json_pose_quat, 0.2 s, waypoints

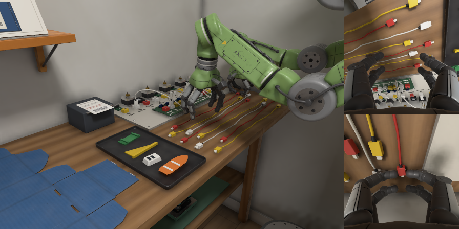R 501 -283 7, -1 -30 -95, 100 0 -1, 14, tips 18 -14 130, 18 16 131, -18 16 131, -18 -16 131. L 406 180 88, 12 -12 -99, 34 94 -7, 77, tips 19 46 146, 18 -47 147, -18 -47 146, -18 47 147. Base. Camera -28 831 416, 60 -69 -41, -75 -66 1
{"right": {"position": [0.501, -0.283, 0.007], "rotation": [0.105, 0.699, 0.699, -0.110], "gripper": 0.014, "thumb": [0.018, -0.014, 0.130], "index": [0.018, 0.016, 0.131], "middle": [-0.018, 0.016, 0.131], "ring": [-0.018, -0.016, 0.131]}, "left": {"position": [0.406, 0.180, 0.088], "rotation": [0.068, 0.172, 0.982, -0.047], "gripper": 0.077, "thumb": [0.019, 0.046, 0.146], "index": [0.018, -0.047, 0.147], "middle": [-0.018, -0.047, 0.146], "ring": [-0.018, 0.047, 0.147]}, "base": [0.000, 0.000, 0.000]}

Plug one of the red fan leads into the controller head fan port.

{"right": {"position": [0.500, -0.284, 0.003], "rotation": [0.110, 0.699, 0.698, -0.109], "gripper": 0.008, "thumb": [0.018, -0.012, 0.131], "index": [0.018, 0.011, 0.131], "middle": [-0.018, 0.010, 0.131], "ring": [-0.018, -0.011, 0.131]}}
